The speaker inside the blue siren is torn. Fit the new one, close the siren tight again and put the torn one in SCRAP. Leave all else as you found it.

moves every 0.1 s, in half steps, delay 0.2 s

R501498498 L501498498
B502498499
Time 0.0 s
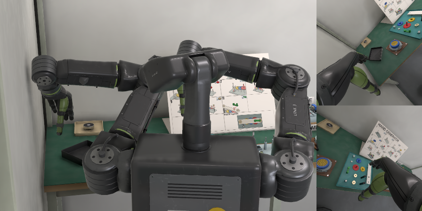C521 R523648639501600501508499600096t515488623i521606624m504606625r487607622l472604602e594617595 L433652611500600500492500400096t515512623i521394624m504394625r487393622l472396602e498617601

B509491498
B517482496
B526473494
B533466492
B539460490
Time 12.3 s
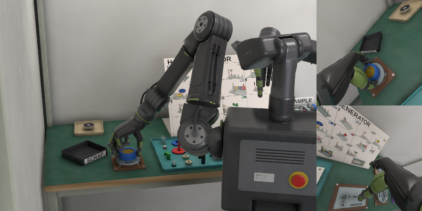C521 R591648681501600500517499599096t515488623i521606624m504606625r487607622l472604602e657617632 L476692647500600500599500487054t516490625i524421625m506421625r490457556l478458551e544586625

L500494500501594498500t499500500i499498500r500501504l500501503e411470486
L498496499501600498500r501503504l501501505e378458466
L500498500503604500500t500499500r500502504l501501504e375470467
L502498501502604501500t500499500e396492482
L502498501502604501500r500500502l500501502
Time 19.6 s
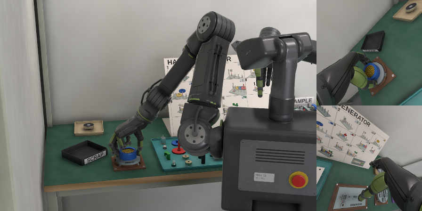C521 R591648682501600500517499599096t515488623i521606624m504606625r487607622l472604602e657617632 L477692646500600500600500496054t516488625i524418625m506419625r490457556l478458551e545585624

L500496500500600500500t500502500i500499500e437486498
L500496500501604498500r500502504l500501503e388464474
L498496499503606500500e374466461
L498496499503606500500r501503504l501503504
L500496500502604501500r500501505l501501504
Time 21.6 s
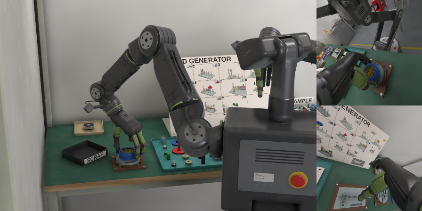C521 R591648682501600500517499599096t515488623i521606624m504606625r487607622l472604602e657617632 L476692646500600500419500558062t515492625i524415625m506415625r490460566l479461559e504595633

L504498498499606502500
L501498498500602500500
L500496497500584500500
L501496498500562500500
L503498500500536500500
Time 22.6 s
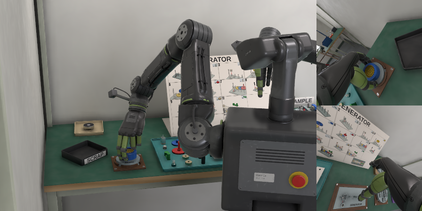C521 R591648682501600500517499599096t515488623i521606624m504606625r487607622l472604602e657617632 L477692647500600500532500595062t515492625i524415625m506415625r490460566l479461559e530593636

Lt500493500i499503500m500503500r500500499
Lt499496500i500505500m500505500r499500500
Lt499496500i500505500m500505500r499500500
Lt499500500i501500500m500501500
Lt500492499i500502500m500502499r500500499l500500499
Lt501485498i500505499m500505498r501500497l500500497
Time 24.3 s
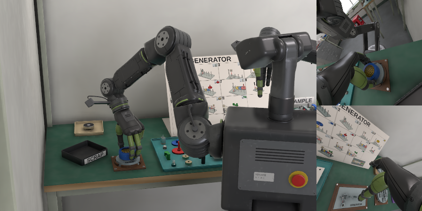C521 R591648682501600501517499599096t515488623i521606624m504606625r487607622l472604602e657617632 L476692647500600500432500574051t515486624i524419625m507420625r490460559l479460553e513599640

L501496496501394498500
L501496496500394500500e486480475
L501496496499394502500t504482497r499498499
L501496496499394502500
L501496496502394501500
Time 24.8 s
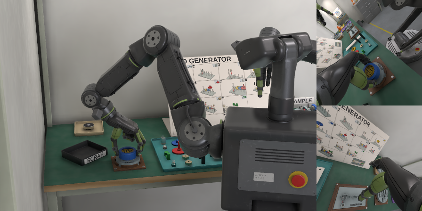C521 R591648682501600500517499599096t515488623i521606624m504606625r487607622l472604602e657617632 L476692646501600500401500486051t515486624i524419625m507420625r490459556l478459551e506596635

L502496497502394501500e530474483
L502496497499394502500
L504496495499394502500
L504498495499394502500
L502498497500396500500t501482498e582496507
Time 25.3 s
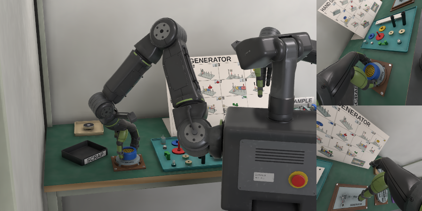C521 R591648681501600500517499599096t515488623i521606624m504606625r487607622l472604602e657617632 L476692646500600500456500410051t517486624i524419625m507420625r490457556l478459551e512590631

L502498497500396500500
L502498497499396502500e596494492
L504496498499396502500e573474459
L505496496500394500500e567478460
L504498498500396500500
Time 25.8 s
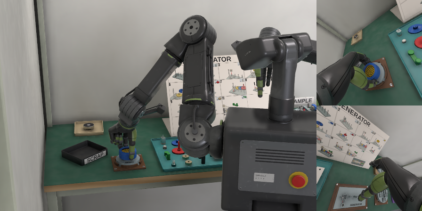C521 R591648682501600500517500599096t515488623i521606624m504606625r487607622l472604602e657617632 L476692646500600500558500419051t516486625i524419625m507420625r490457556l478459551e538587628

L504498501497398500500
L506498499497414500500
L504498498500436500500e488492493
L501498498500464500500
hold
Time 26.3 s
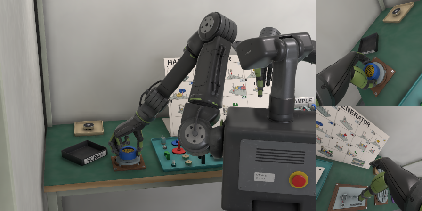C521 R591648682501600500517499599096t515488623i521606624m504606625r487607622l472604602e657617632 L477691646500600500599500487051t516486625i524419625m507420625r490457556l478459551e546586625

hold
Lt501486498i499508499m500507499
L501498498500506500500t500495500i500503500m500503500
L501496498500522500500t500501500i500499500m500499500e501498496
L501498498500542500500t500503500i500497500m500497500
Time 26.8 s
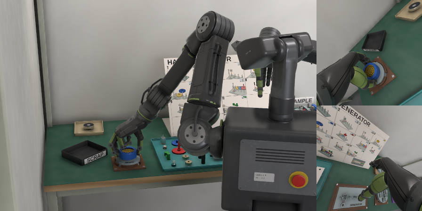C521 R591648682501600500517499599096t515488623i521606624m504606625r487607622l472604602e657617632 L477691646500600500600500503051t516486625i524419625m507420625r490457556l478459551e544585624

L501498498500568500500t500504500i500496500m500495500e526520519
L502498497500590500500e502516521
L501496498500602500500t500503500i500499500m500499500r500501501l500501501e440486497
L498496499503604500500t499502500r500501502l500501504e389466472
L498496499503606500500t499501500r500502506l500501503e374468461
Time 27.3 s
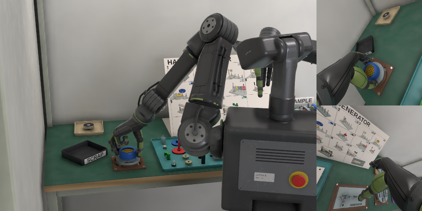C521 R591648682501600500517499599096t515488623i521606624m504606625r487607622l472604602e657617632 L477692646501600499590499456060t517490625i524415625m507415625r490457556l478459551e546587627

L500496500503606500500r500501504l501501506
L502496501502604501500l501501504
L500498500502604501500t499500500r500500502l501501504e430520513
L501498498500604500500r500500502e453536543
L504498498498606499500r500500502
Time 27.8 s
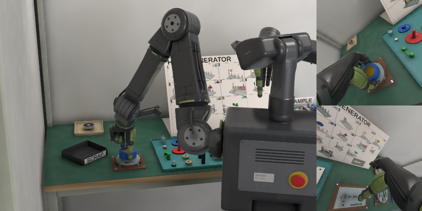C521 R591648681501600501517499599096t515488623i521606624m504606625r487607622l472604602e657617632 L477691647500600500514500401062t516492625i524415625m507416625r490459561l478461557e517581619

L504498498501606498500r500500502
L502498497501604498500r500500502
L502498497500604500500r500500502
L501498498500604500500
L501498498500604500500e484526521
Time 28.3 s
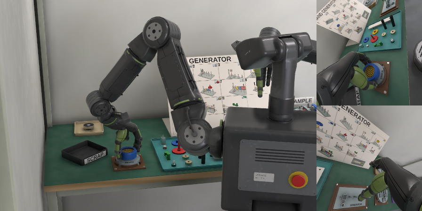C521 R591648682501600501517499599096t515488623i521606624m504606625r487607622l472604602e657617632 L477691646500600500426500433062t515492625i524415625m507416625r490459564l479461559e505589626

L501498498500602500500
L502498497500604500500m500499500
L502498497500604500500e516514525
L503498500500604500500
L503498500502604501500
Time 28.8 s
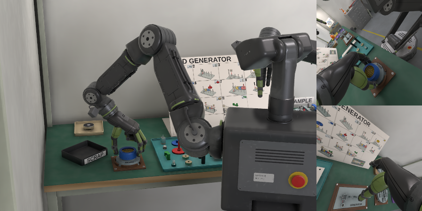C521 R591648682501600501517499599096t515488623i521606624m504606625r487607622l472604602e657617632 L476691646500600500403500523062t515492625i524415625m507416625r490459565l479461559e503595632

L501498498500604503500e562504527
L501498498499604502500e578502526
L502498497500604500500
L502498497500602500500
L502496497500586500500
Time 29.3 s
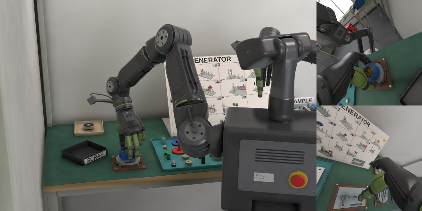C521 R591648682501600500517499599096t515488623i521606624m504606625r487607622l472604602e657617632 L476691647500600500464500593062t515492625i524415625m507415625r490459565l479461559e517596638

L501496498500564500500
L501498498500534500500
hold
hold
hold
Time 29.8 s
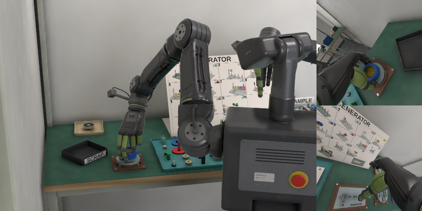C521 R591648681501600500517499599096t515488623i521606624m504606625r487607622l472604602e657617632 L477691646500600500531500595062t515492625i524415625m507415625r490459565l479461559e529592635

L501496498t500497500i500505500m500505500
Lt500489500i500511500m500511500
Li500505500
Lt500501500i500501500m499500500
Lt500495499i499503500m500502499
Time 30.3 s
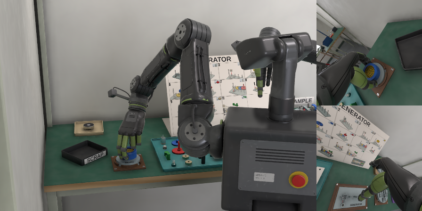C521 R591648682501600501517499599096t515488623i521606624m504606625r487607622l472604602e657617632 L477691646500600500531500595054t515489625i524419625m506420626r490459565l479461559e529592635

Lt501488498i499507499m500505498r500500497l500499498
L501498498500498500500t501482498i499509499m500508498l501500497
L501498498500482500500r500500497l501499497
L501498498502458501500t501482498i499510499m500510499r500500497l501499498
L501498498500430500500i499511499l501500498
L501496498500408500500m500510498r500500497l500500498e444522515
L501498498500398500500
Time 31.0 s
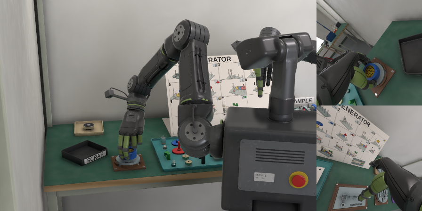C521 R591648681501600501517499599096t515488623i521606624m504606625r487607622l472604602e657617632 L477691647500600500510500599052t514487624i524420625m507421625r490459561l479460556e525595638

L500498497500396500500i499510499r500499497l500500498
L501496498500396500500e445510494
L501496498500396500500t503482498r500499498l500499498
L500496497500396500500
L500498497502396501500
